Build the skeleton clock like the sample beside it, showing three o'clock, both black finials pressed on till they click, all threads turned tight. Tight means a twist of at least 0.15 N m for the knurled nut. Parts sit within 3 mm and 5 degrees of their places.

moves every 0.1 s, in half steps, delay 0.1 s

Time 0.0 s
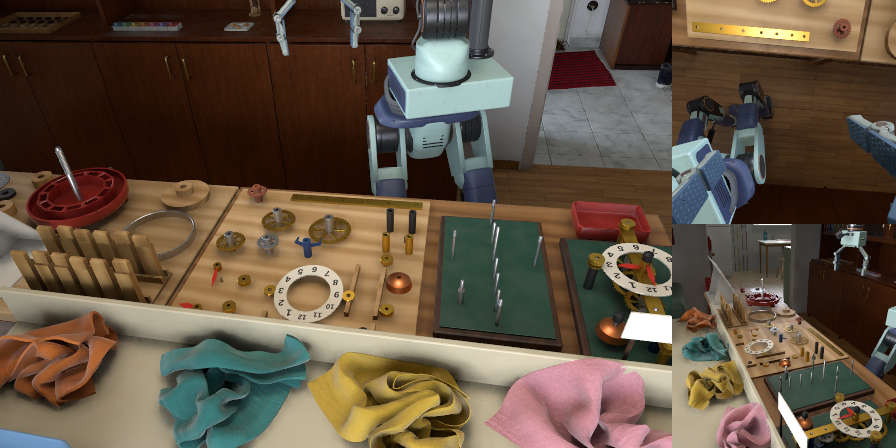C538 R487597532500600500401500485138e553504585

hold
B501498498
B502494492
B503488485
B505481477
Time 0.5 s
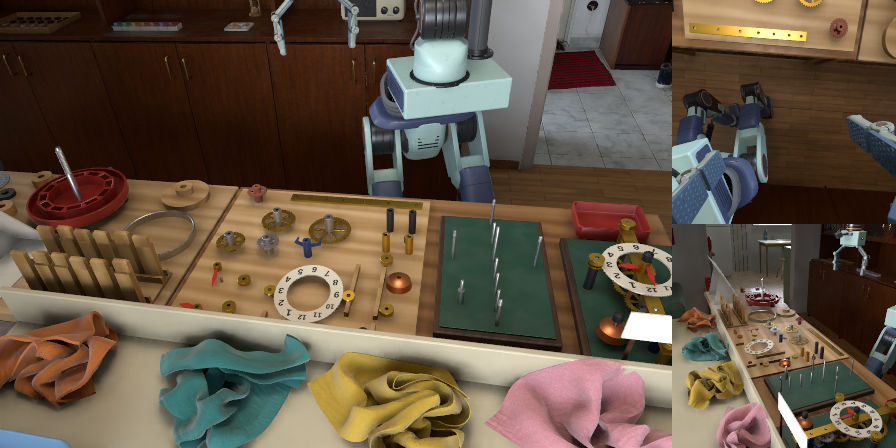C538 R485597532500600500401500487138e552504585

B507475471
B508471466
B509469462
B509467458
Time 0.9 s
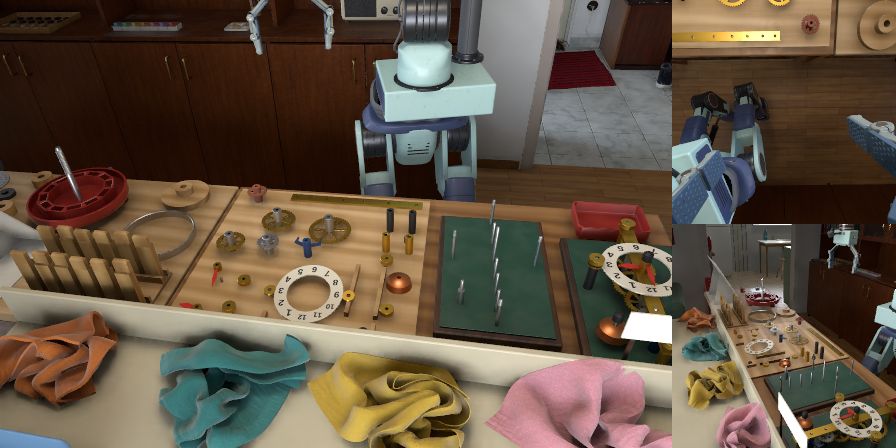C538 R470597535500600500400500496138e543504581

B509465457
B509465458
B509467461
B508470463
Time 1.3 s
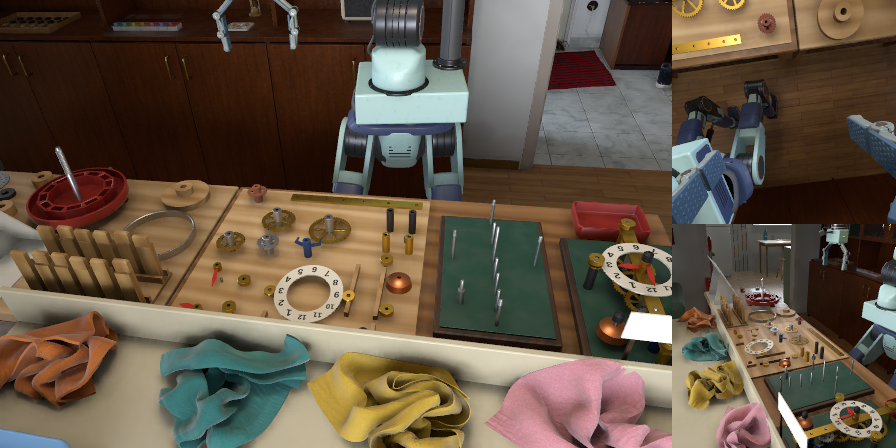C538 R451597541500600500400500509138e530504578

B507474467
B506478473
B505483480
B503489487
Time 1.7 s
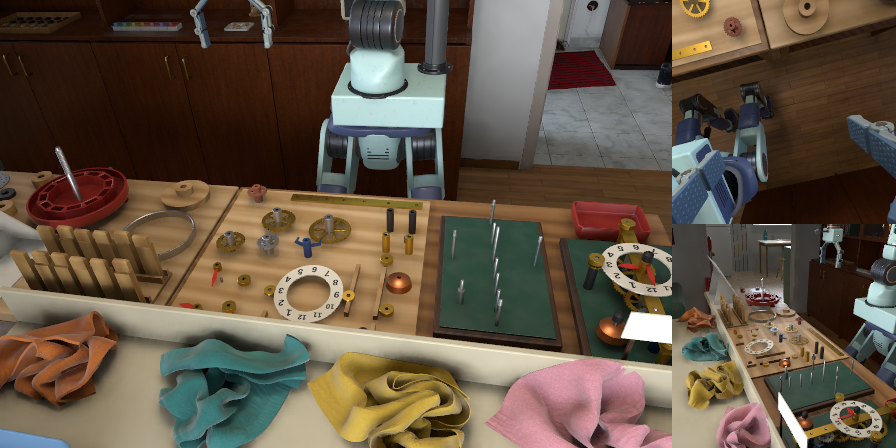C538 R439597546500600500402500518138e518504576

hold
hold
hold
hold
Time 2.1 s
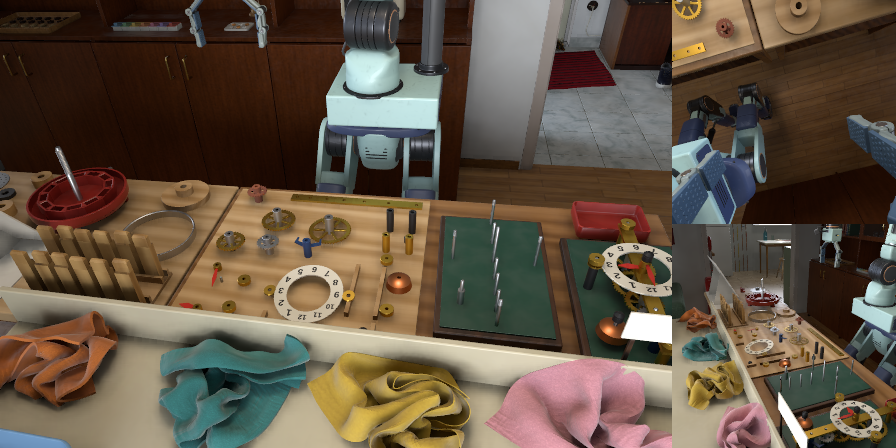C538 R436597548500600500402500520138e516504575

hold
R505506474
R512512446
R520520422
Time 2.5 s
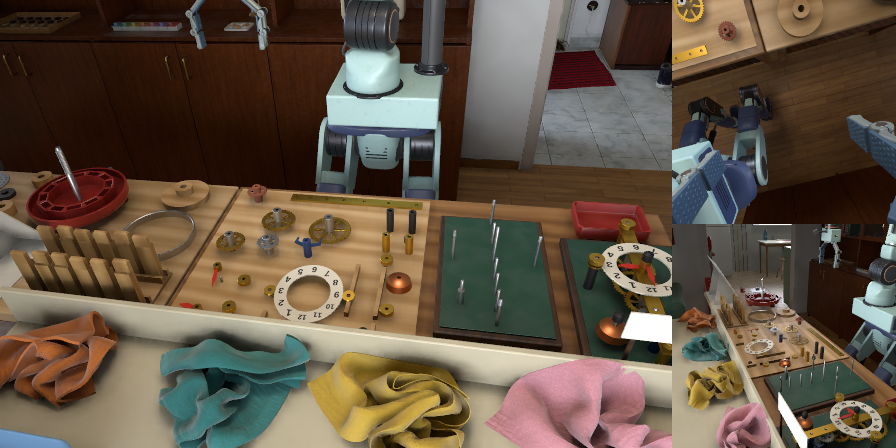C538 R437598544500600500402500520138e516504575

R526524409500500500460
R533530402500500500460
R539532401498500499460
R543532406497500501460
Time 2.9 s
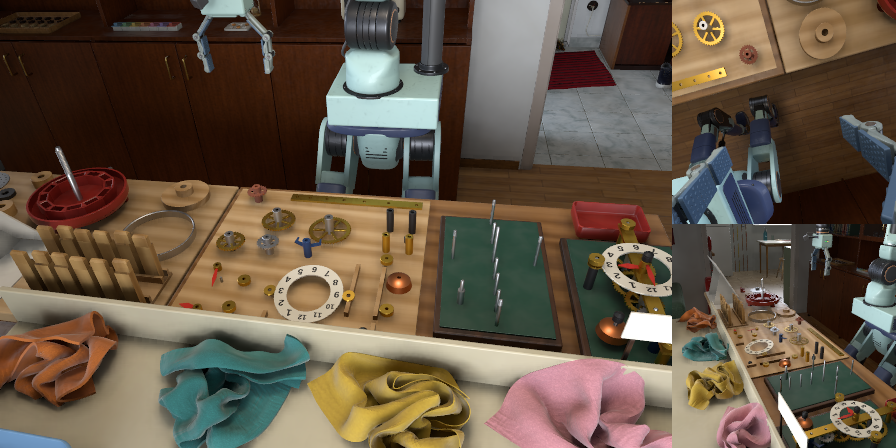C538 R443604524500600501402500520121e513503568

R547534411497500501460
R550538413498500499460
R552540414498498499460
R553540415497498501462
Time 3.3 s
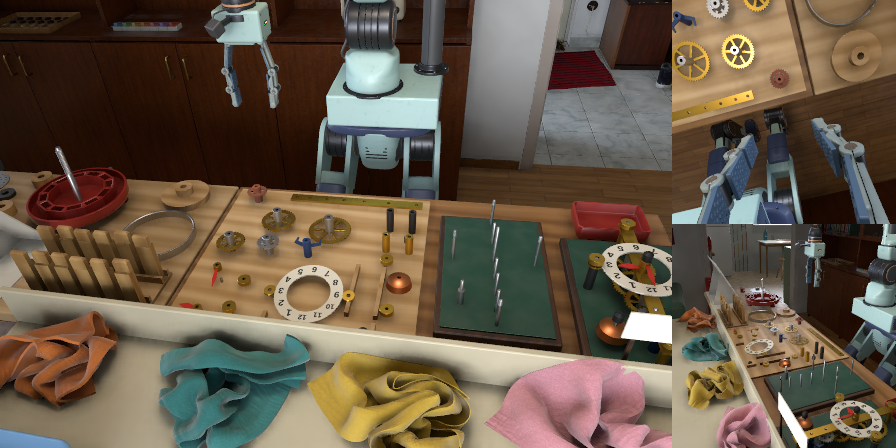C538 R452610507500600501402500520070e511502559

R554542418497500501500
R556546419
R556548422
R558550426
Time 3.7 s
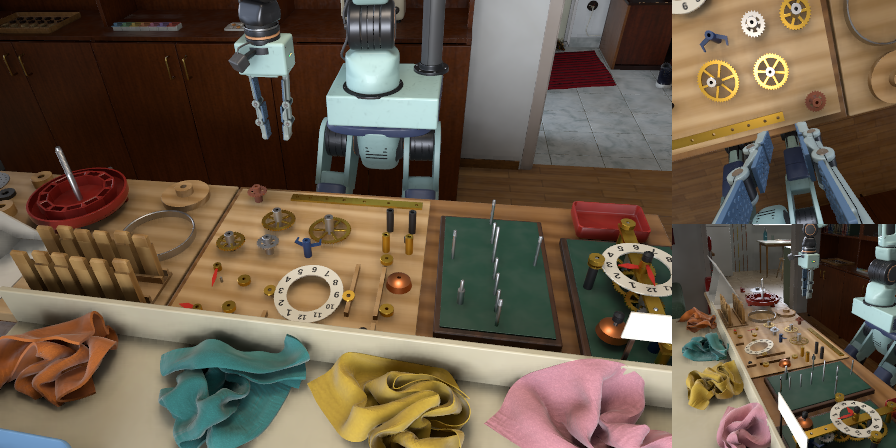C538 R465621487500600501402500520032e510503546

R559554429
R558558430
R557562432
R552568439
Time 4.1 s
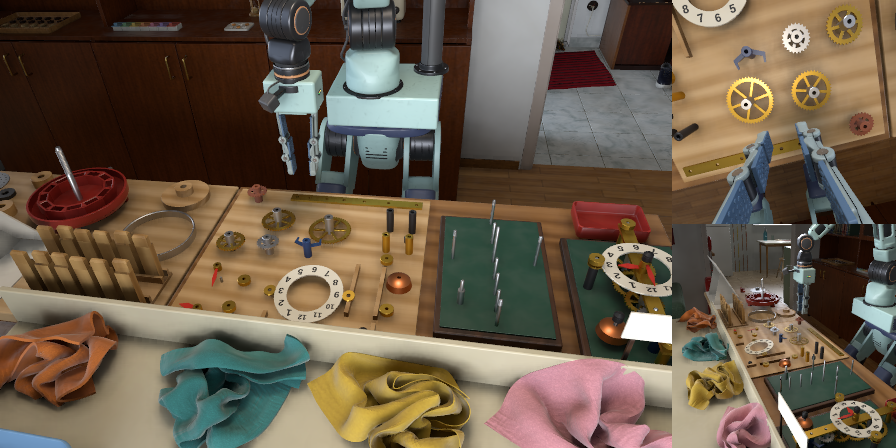C538 R478634472500600501402500520032e511506531

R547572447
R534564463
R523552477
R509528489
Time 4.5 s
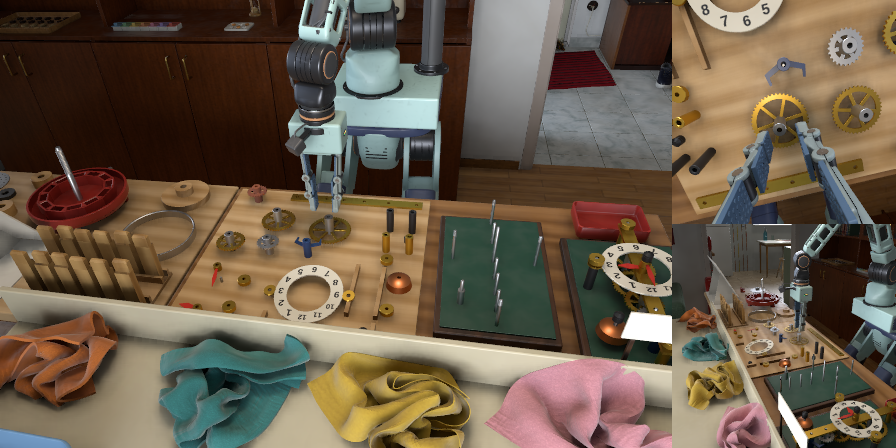C538 R488649462500600501402500520032e514512515

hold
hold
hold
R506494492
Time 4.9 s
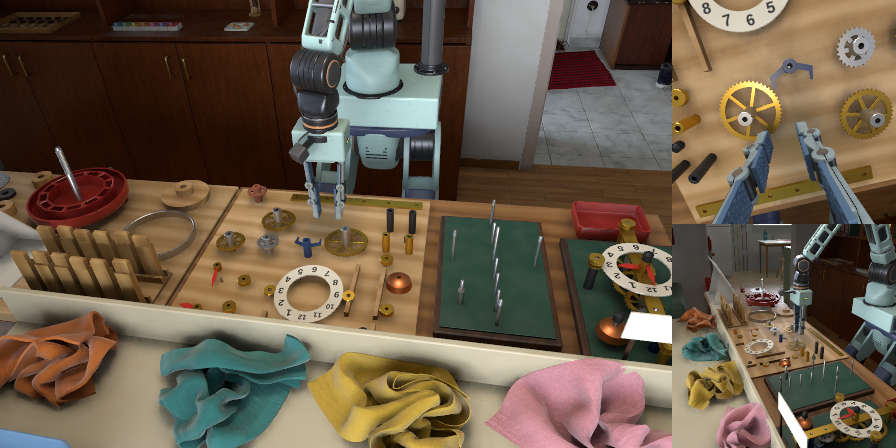C538 R488651461500600500402500520032e514514512

R513490484
R520496477e517506489
R524512475
R518526480
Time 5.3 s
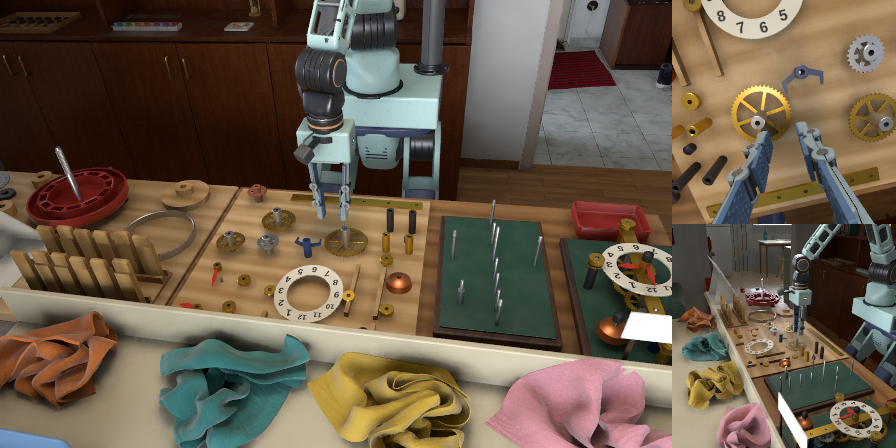C538 R492650457500600500402500520032e515514511

R506534492
R498530499
R496536499500500500477
R492536502
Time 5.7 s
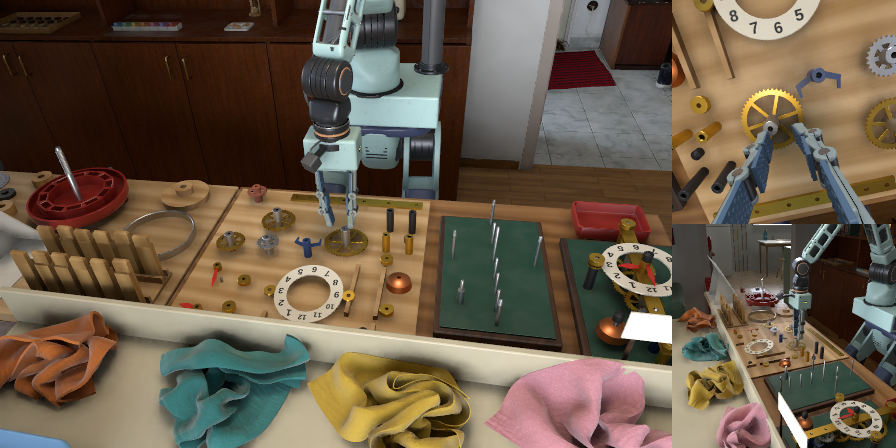C538 R495653455502600499402502519032e516516508

hold
hold
hold
hold
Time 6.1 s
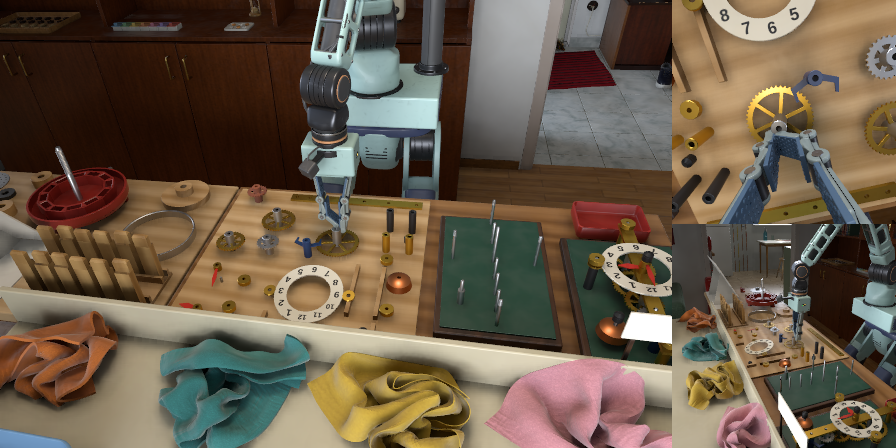C538 R493656455500600499402501520013e515517506

hold
hold
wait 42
R503508502
R503494502
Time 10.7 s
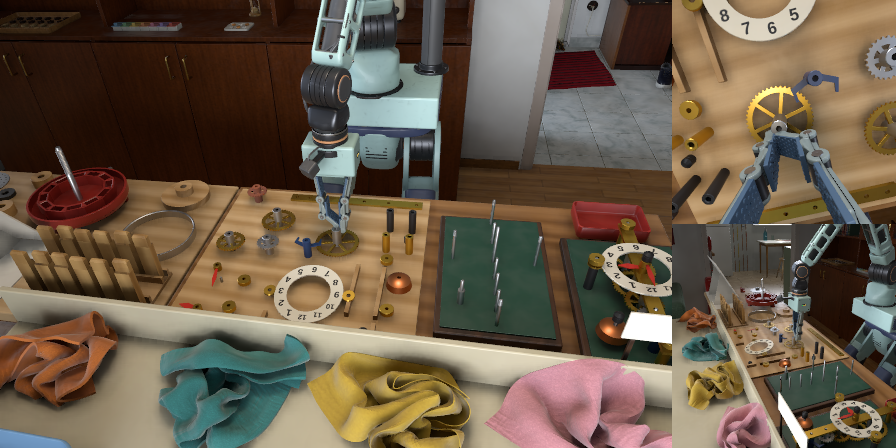C538 R493656455500600499402500520013e516517506

R504474501
R513444499
R529426495
R553432492502498501500
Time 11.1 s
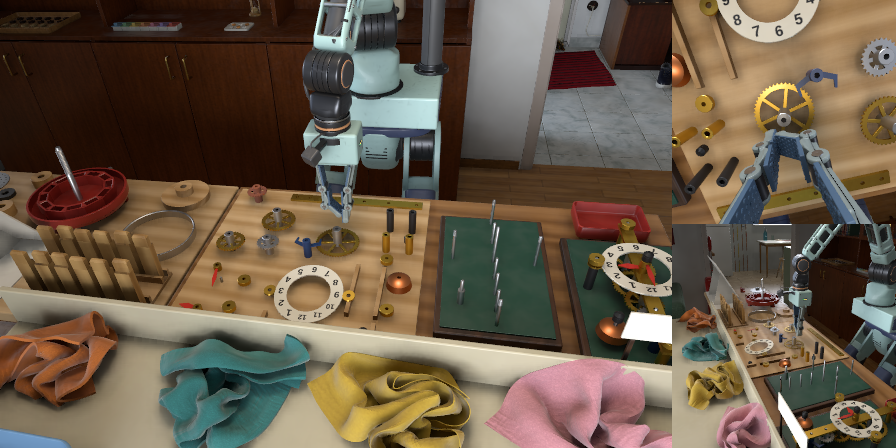C538 R495647455500600499402501520013e517515511

R577444489
R592454484
R595464483500498500500
R598472483501496498500
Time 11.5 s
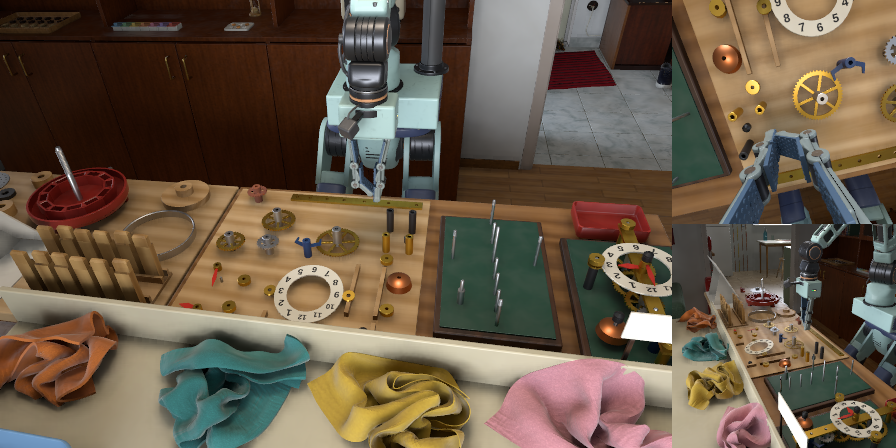C538 R512635452499600500402499519013e523510520

R600476482
R598482483498498499500
R602486483498496499500
R602490483
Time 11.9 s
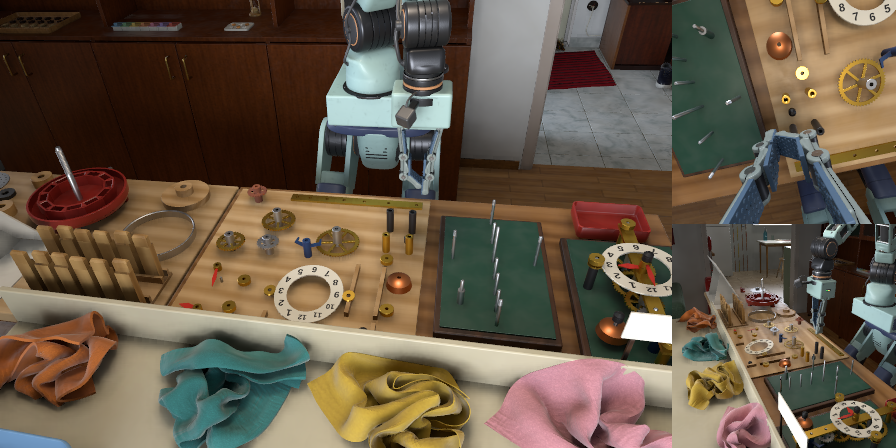C538 R534630449500600500401500516013e528510521

R600494482501498498500
R600500482e544518484
R598508483498498499500
R581528486498496499500
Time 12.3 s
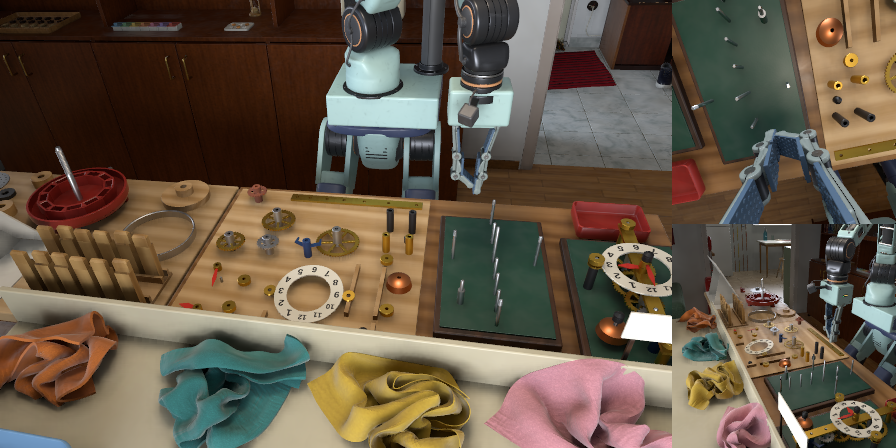C538 R556629445500600500401500515013e537513518

R559546491
R530550494
R509540497
R497524501
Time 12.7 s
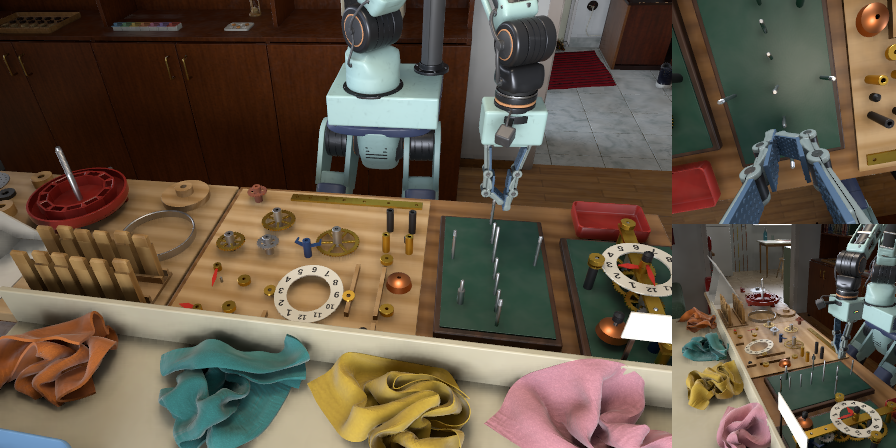C538 R567638443500600500401500513013e544519513

R497508501
hold
hold
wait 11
R484484502500500500540
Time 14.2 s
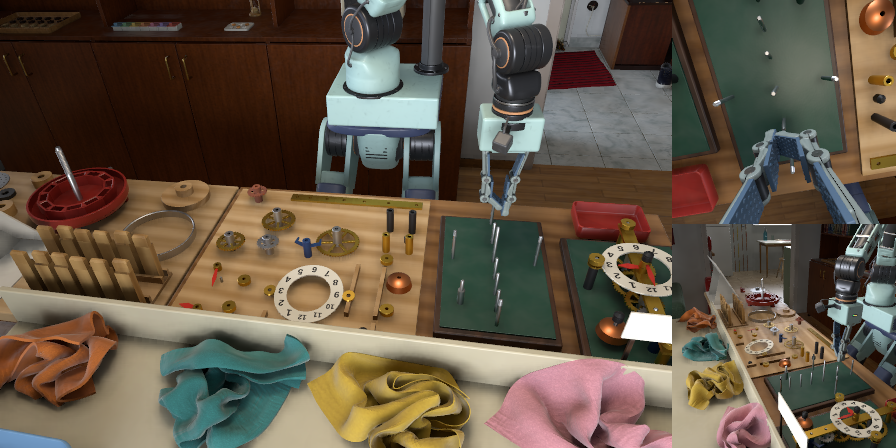C538 R567640443500600500401500513013e545520512

R463470505500500500540
R432470508500502500540
R410482513502504501531
R397492514
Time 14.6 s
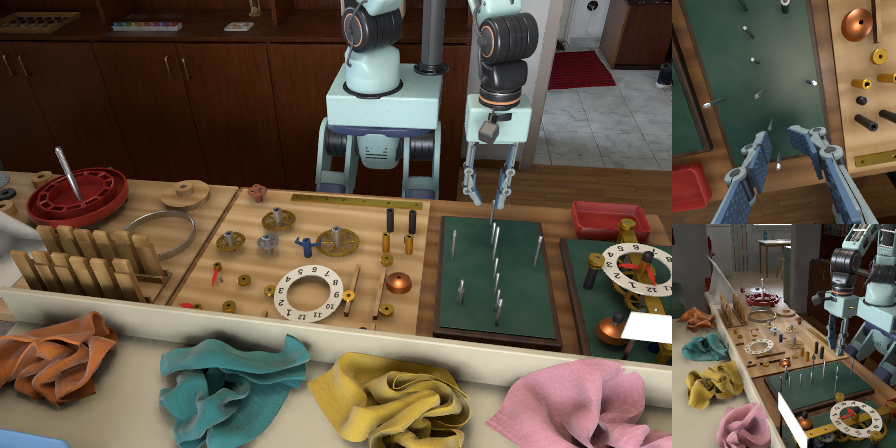C538 R559635444500600499401500514043e540516515

R397500514500502500500
R396504513500502500500
R397508514502502501500
R396514513502504501500
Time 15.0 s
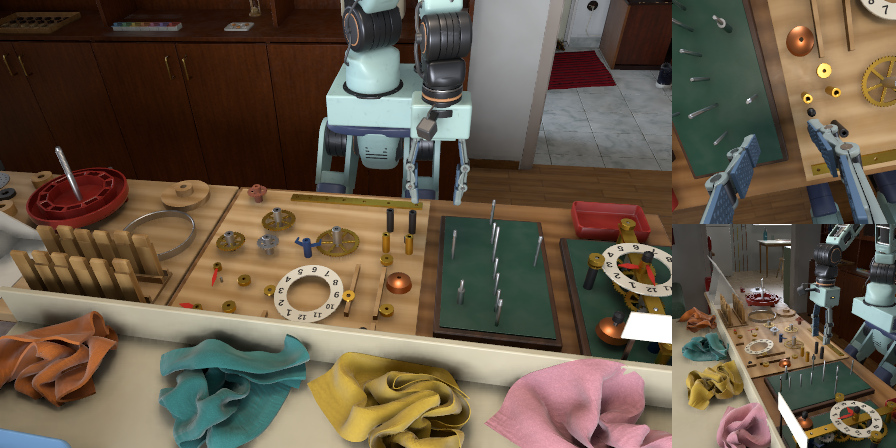C538 R536635447501600500401501516064e531512517

R399516512502504501468
R399518512
R399524512
R401532512500502500500e477510477
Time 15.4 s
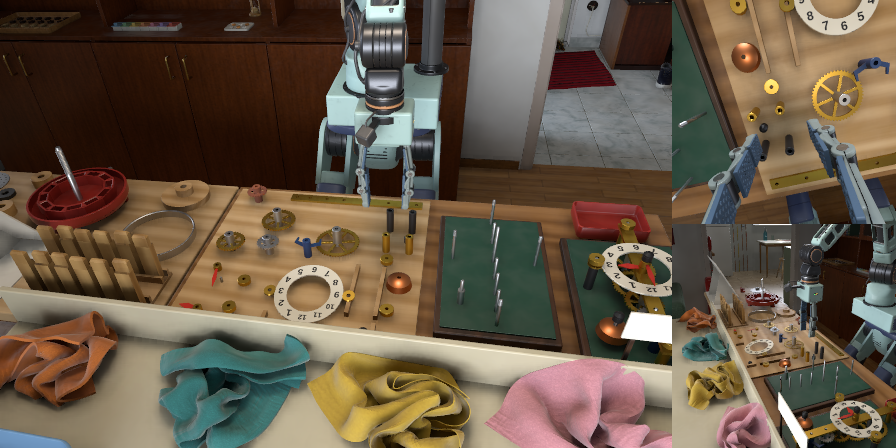C538 R514638450501600501402501518055e523512516

R411536511502504501500e477514473
R434538509e478516471
R458536506
R482522502499500502500
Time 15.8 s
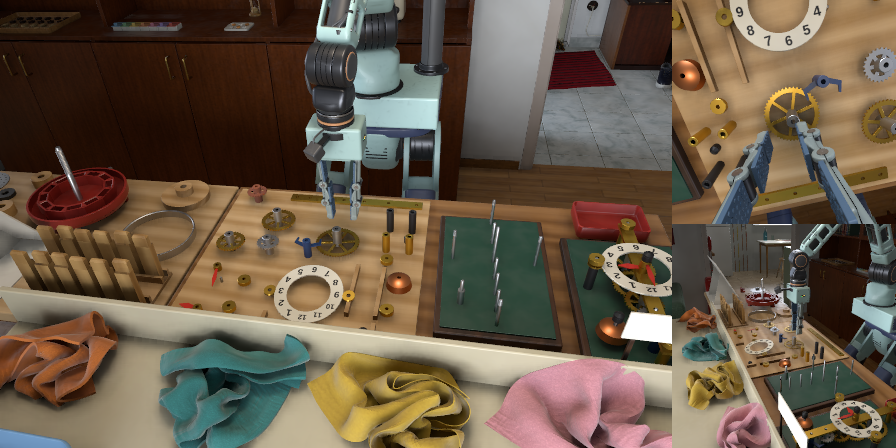C538 R496645452501600501402501519033e517515510

hold
R500500500
hold
R501502498
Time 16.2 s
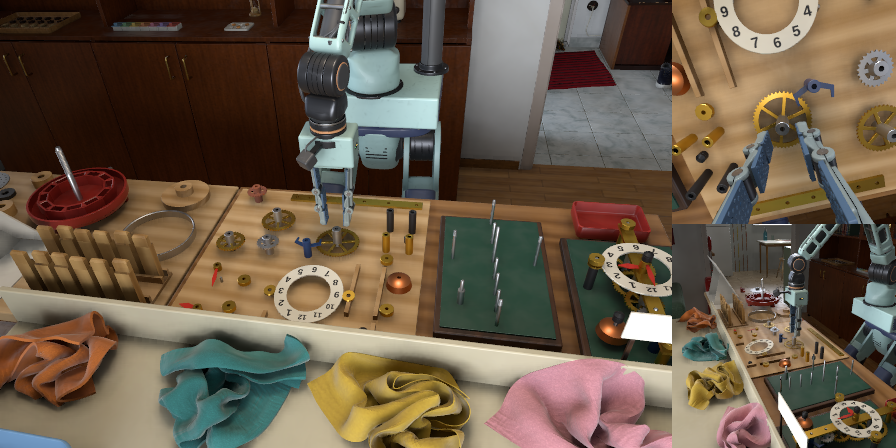C538 R492649452500600501402500520033e516516508

R501512496
R502522494
R501530496
R499532497
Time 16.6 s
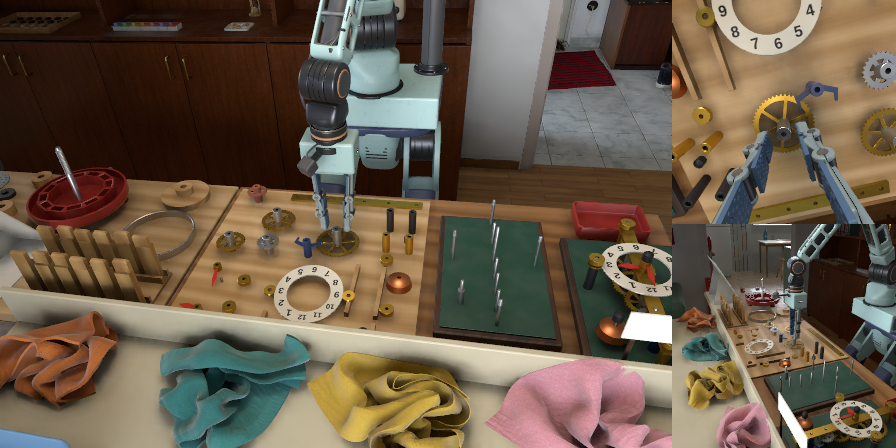C538 R493651452500600501402500520033e516517506

R500526500
R500518500
R500508500
hold
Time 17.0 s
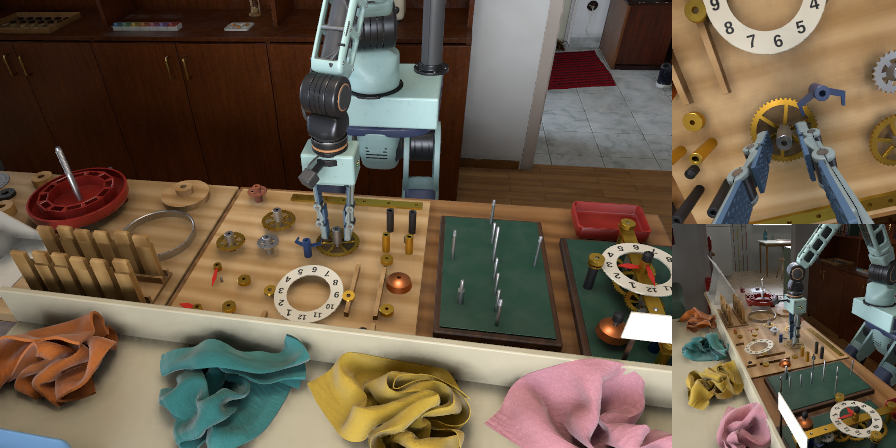C538 R492657451500600501402500520033e515520503

hold
R500500500500500500477
hold
hold
hold
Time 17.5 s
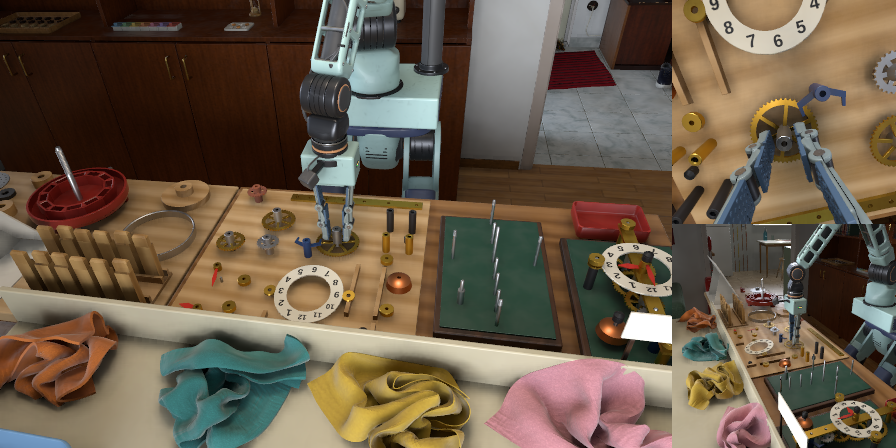C538 R493657451500600501402500520023e515520502

hold
hold
R504498501
R511496498
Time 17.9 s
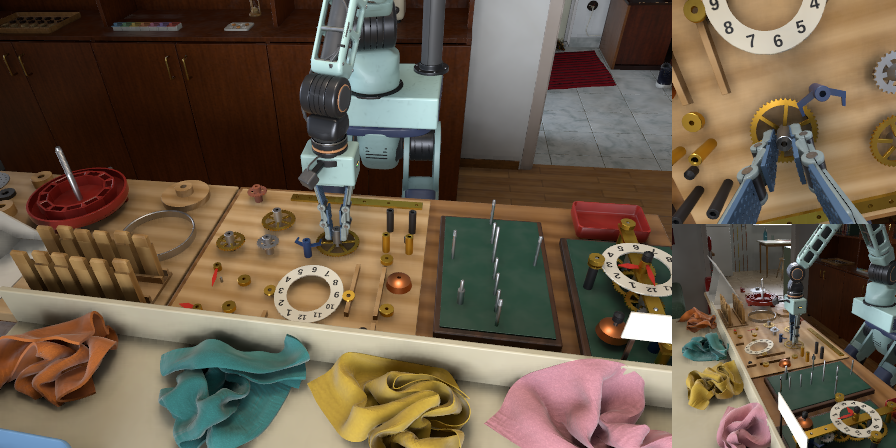C538 R493657451500600501402500520017e515520502

R519492496
R525490495
R522480495
R511466498
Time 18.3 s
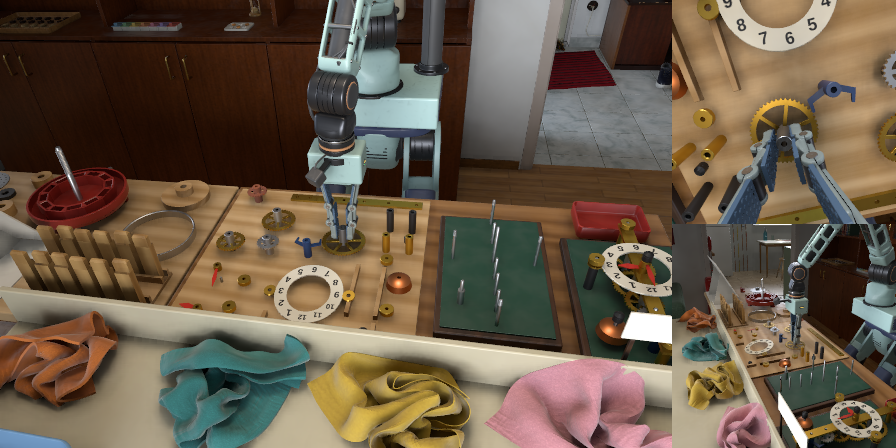C538 R496656451500600501402500520017e517520503

R514450497
R535434497
R561430495
R579440492500498500500
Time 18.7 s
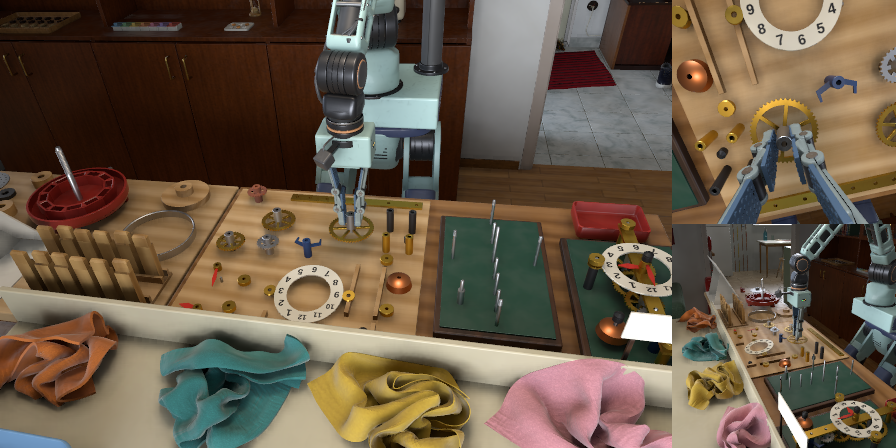C538 R501645450500600501402500520017e520515510

R593452490500496500500
R600462489
R600470489500498500500
R604474487500496500500
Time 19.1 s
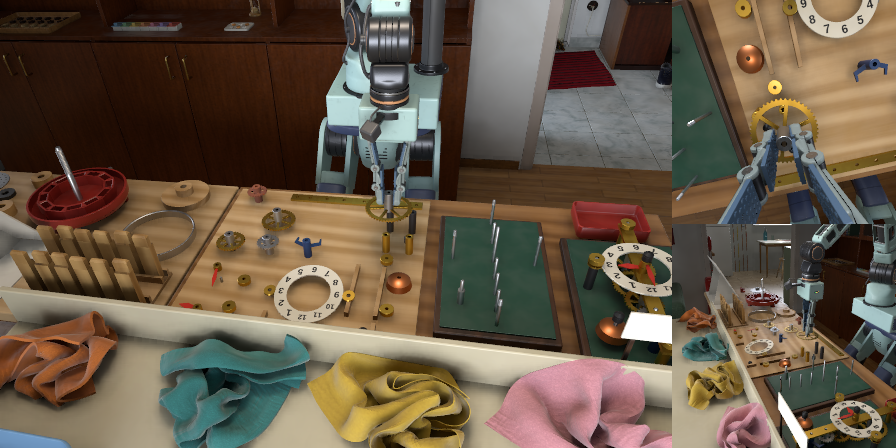C538 R521634448500600501402499518017e526512518

R606480488
R608486489501498498500
R608492489499496497500e542512494
R606498488
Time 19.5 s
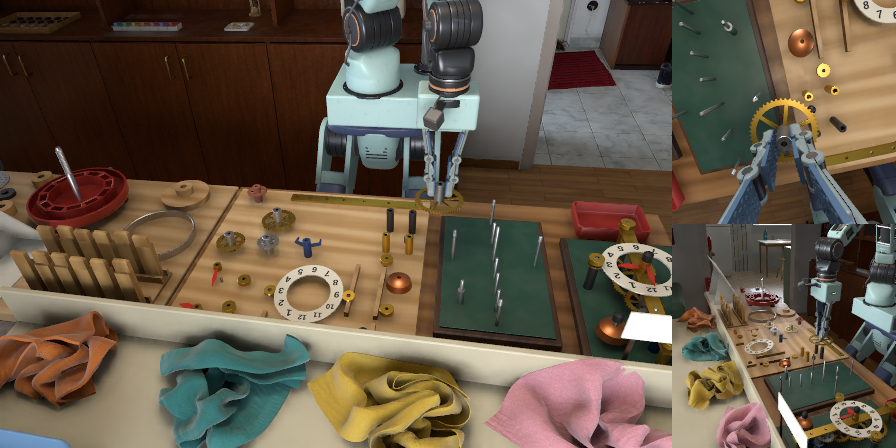C538 R544630446499600501401499516017e533513518

R595514491500498500500
R577536493500498500500
R549548494
R521546497
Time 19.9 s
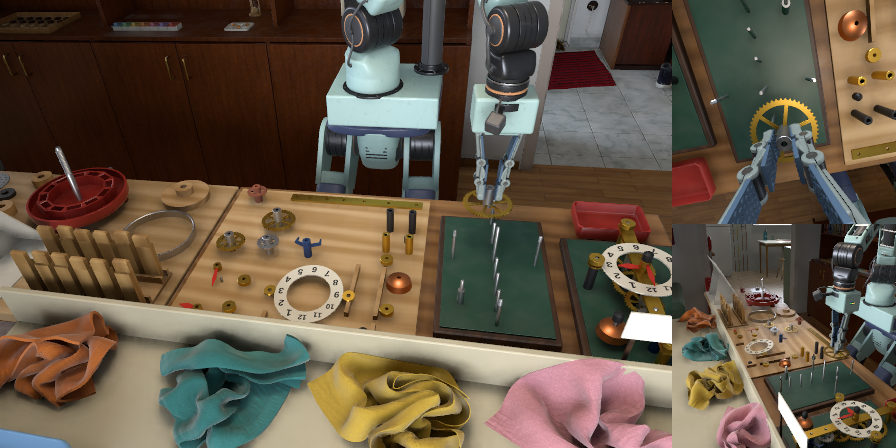C538 R563632444499600501401499514017e543517514

R503532499
R497514501
hold
hold
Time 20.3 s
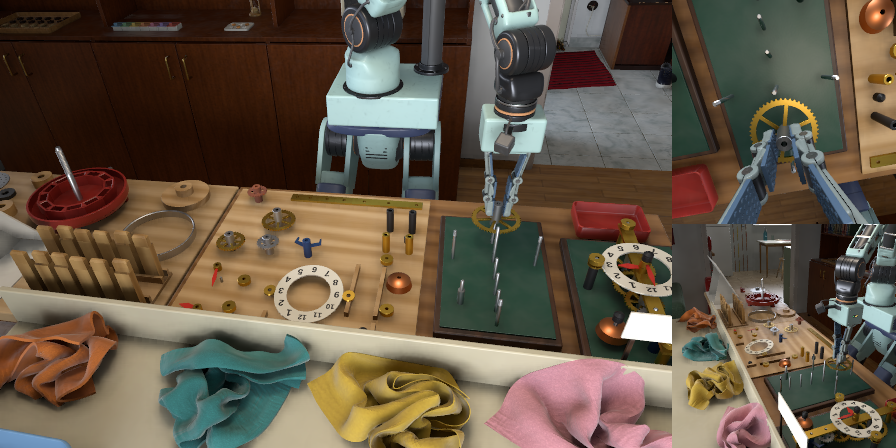C538 R567640443500600501401499514017e546520511

R500504500
R500510500500498500500
R498512499
R498510499
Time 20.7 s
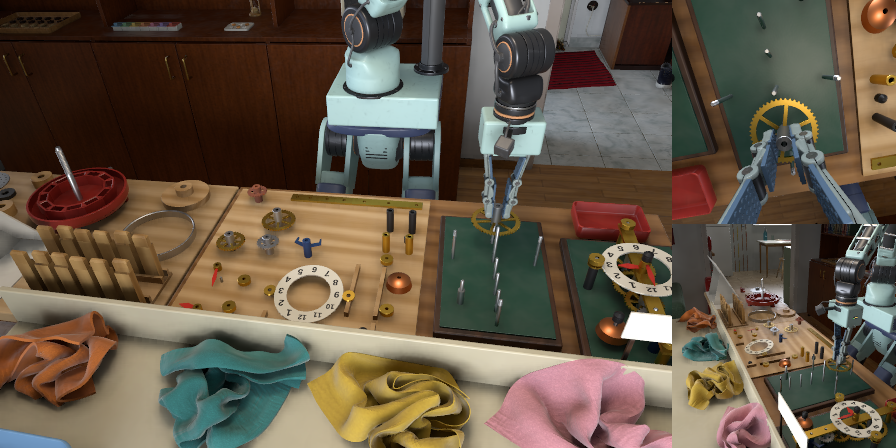C538 R567642443499600501401499513017e546521511

R500518500
R500530500
R500540500
R500542500
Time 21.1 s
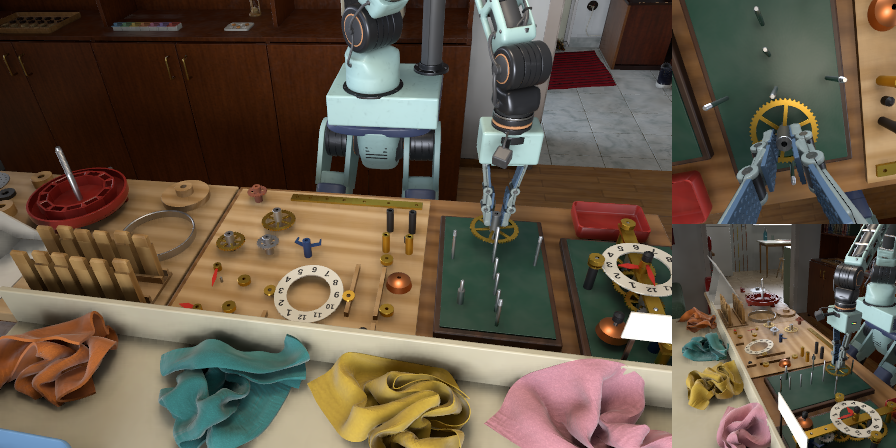C538 R567647443500600501401500513017e547522509

R500534500
R500522500
R500510500
hold
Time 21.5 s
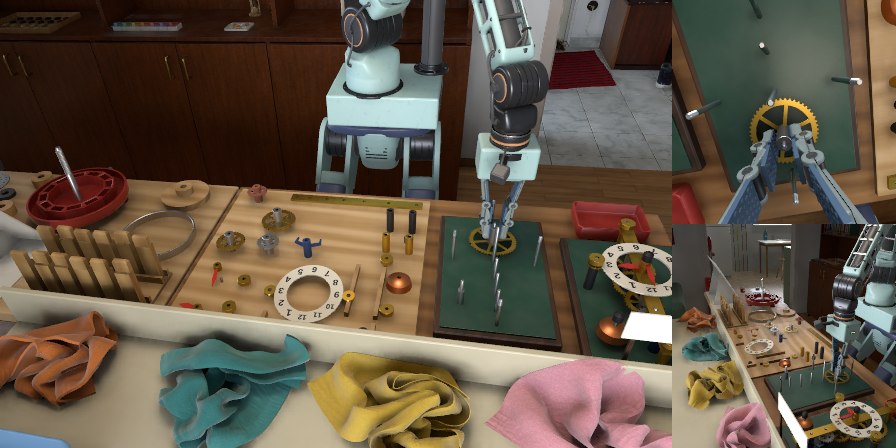C538 R567654443500600501401499513017e548525505

hold
R500502500500500500511
hold
hold
hold
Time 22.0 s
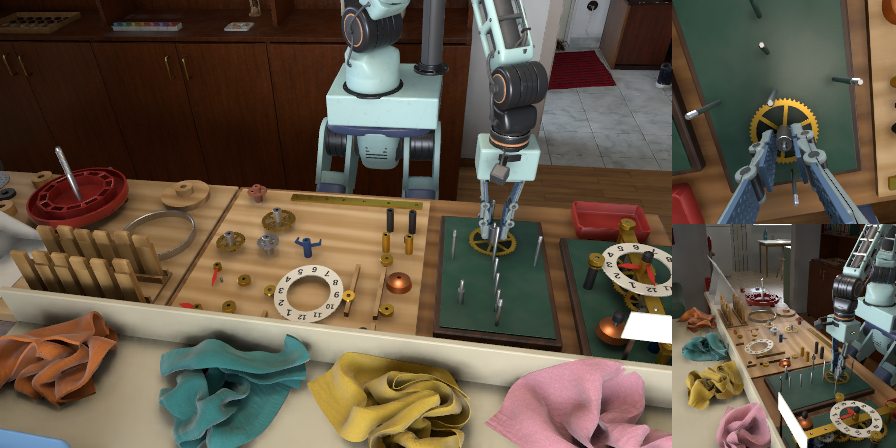C538 R567654443500600501401500513025e548526505

R499486502
R500460500
R482444505
R448444514
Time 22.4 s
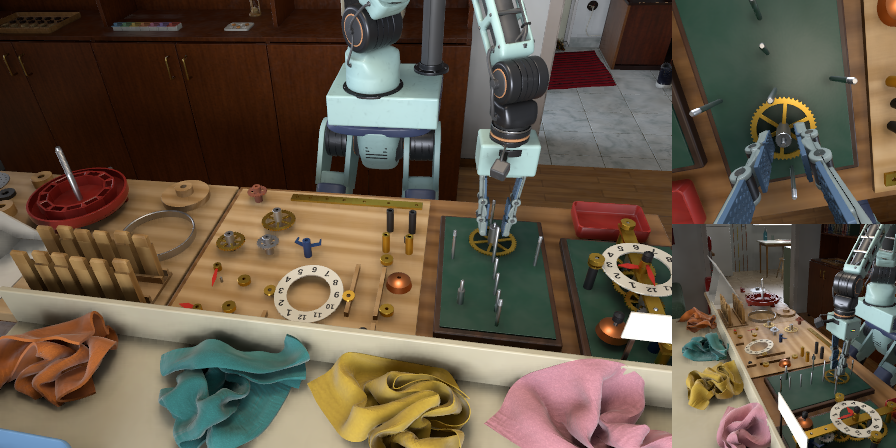C538 R567650443500600501401500513028e547524507

R419456521500500500504
R402472524
R396486527
R393492528
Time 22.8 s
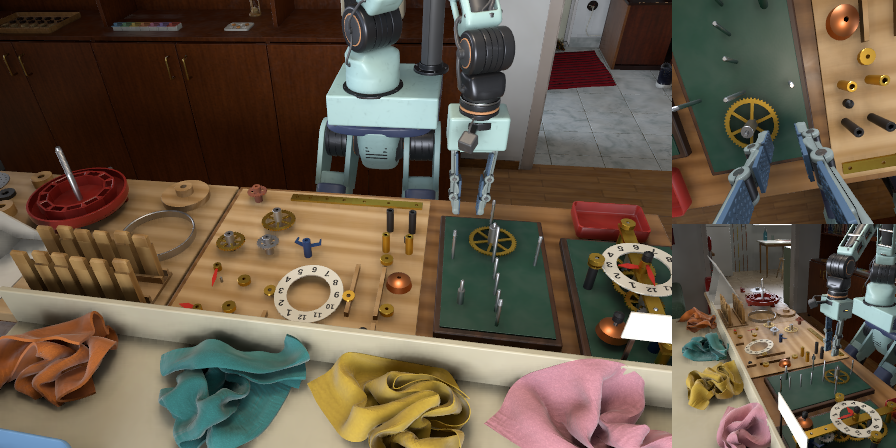C538 R554641446500600500401500513031e538516514

R396494527
R396498527
R396500527502498501500
R396502527
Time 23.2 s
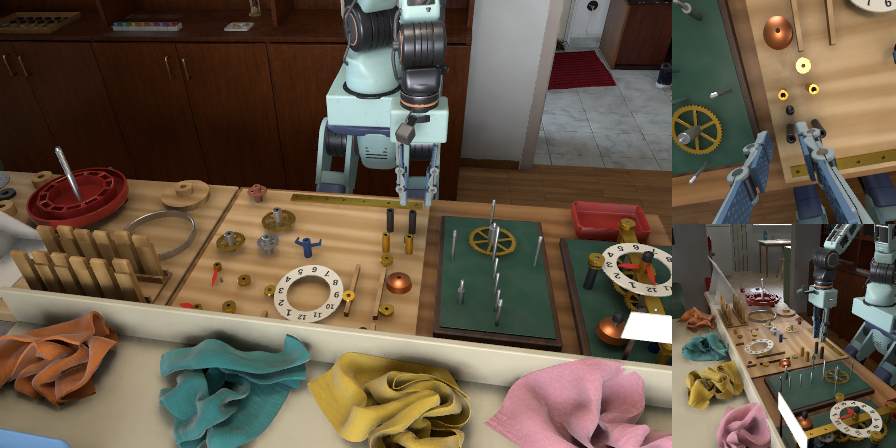C538 R528639453500600500401500513032e527511519

R396504527
R396506527
R394508526e474500500
R393508528e473502494
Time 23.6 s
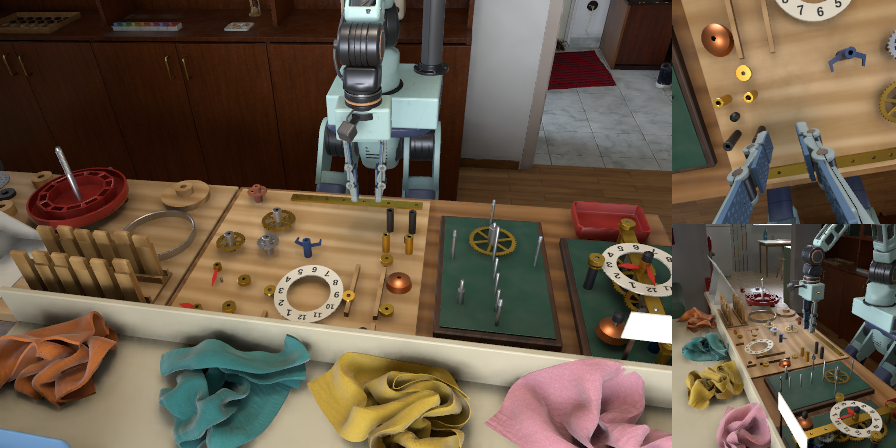C538 R505640459500600500401500512032e519509521

R396510527e468504491
R396514527e466506487
R396518527
R396520527500498500500
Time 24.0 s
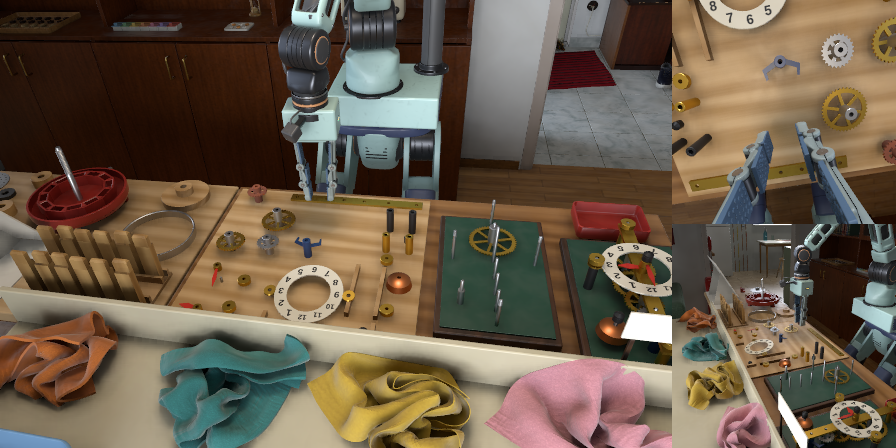C538 R482642465501600501401500512032e512510519

R411524523
R437528516
R466524508
hold
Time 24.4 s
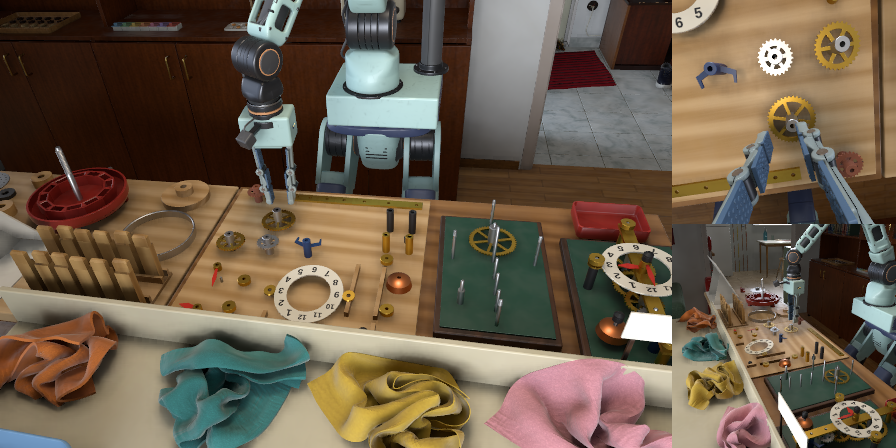C538 R463648470501600501401501511032e503514514

R497502501
hold
hold
R499510497
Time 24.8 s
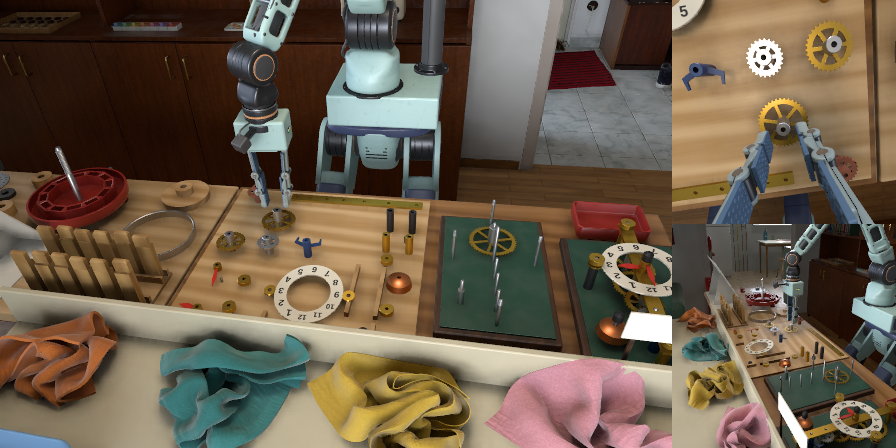C538 R461649471501600501401501511032e502515513

R499522494
R499530494
R501530496
R501524498
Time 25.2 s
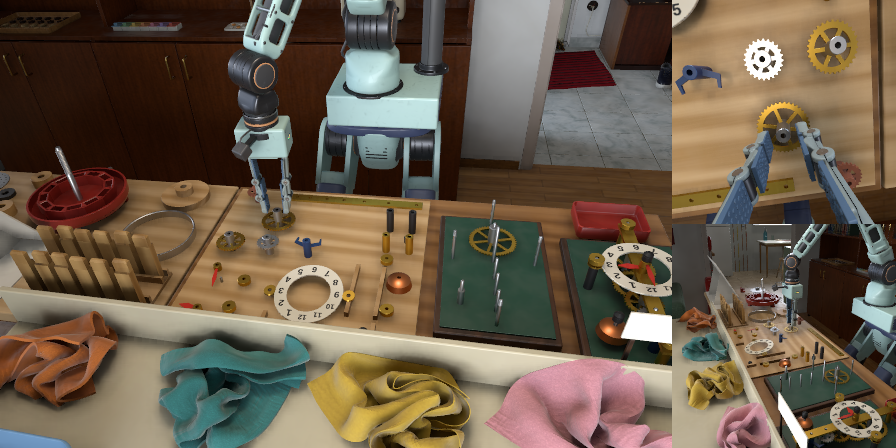C538 R461653470501600501401501511032e500517510

R500518500
hold
hold
hold
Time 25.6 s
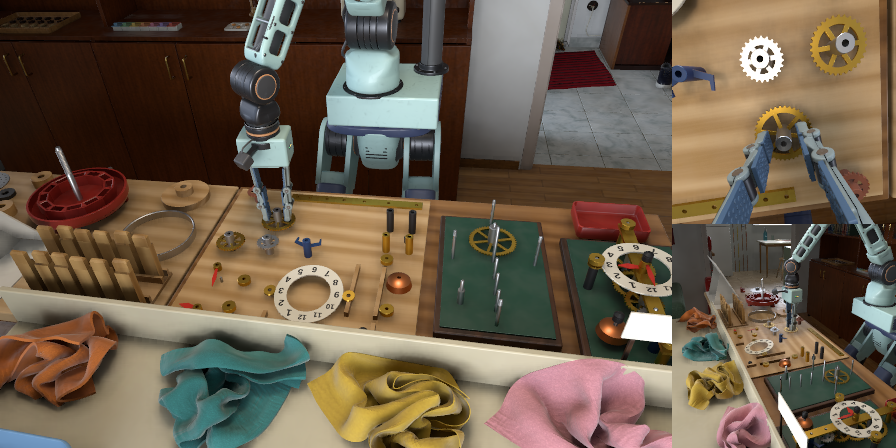C538 R461657470501600501401500511032e499518508

R500500500500500500477
hold
hold
hold
